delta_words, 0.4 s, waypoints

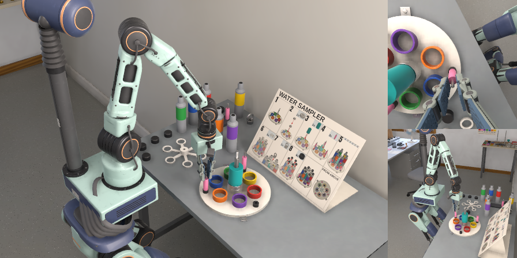R 42 1163 1302, 0 100 0, -92 0 -40, 17. Base. Camera 1264, 0 59 81, 100 0 0

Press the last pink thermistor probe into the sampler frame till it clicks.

R right 3 up 51 away 12 tipnear 1 open 1 B500500501
